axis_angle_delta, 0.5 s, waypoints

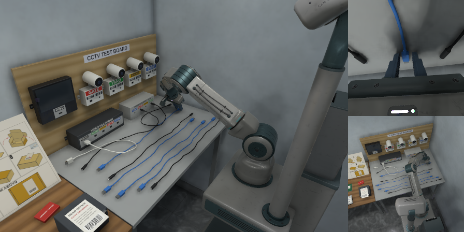R 636 -296 18, -3 -50 -87, 100 -7 0, 25. Base. Camera -84 785 717, 49 -71 -51, -81 -59 3

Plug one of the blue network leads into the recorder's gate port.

position: -0.1 0.0 -0.4; rotation: 0.24 -0.95 0.20 0.1; gripper: 0.0
base: 0.0 0.0 0.0
